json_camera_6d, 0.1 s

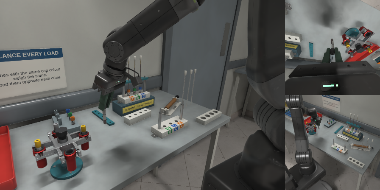R -130 34 603, -32 82 48, -46 30 -83, 14. Camera 443, 3 -93 -36
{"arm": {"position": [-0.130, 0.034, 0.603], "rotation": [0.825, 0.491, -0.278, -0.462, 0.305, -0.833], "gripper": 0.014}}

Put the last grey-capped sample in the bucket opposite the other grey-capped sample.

{"arm": {"position": [-0.154, 0.043, 0.555], "rotation": [0.844, 0.481, -0.236, -0.415, 0.310, -0.855], "gripper": 0.009}}
